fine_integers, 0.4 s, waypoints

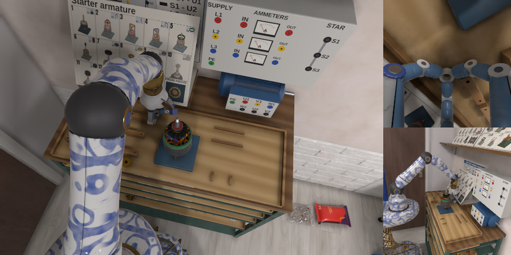R 564 40 29, 0 0 -100, -50 87 0, 17, tips 0 -16 131, 14 8 131, -14 8 132. Base. Camera 120 -158 797, 48 7 -87, 22 -97 4
56424,3972,2860,8136,-30343,-65,1652,0,-1644,13138,1392,791,13133,-1419,807,13165,0,0,0

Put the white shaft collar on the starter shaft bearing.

53786,1431,16861,8136,-30325,-73,154,0,-1248,12918,776,522,12757,-779,428,12764,-2,5,0
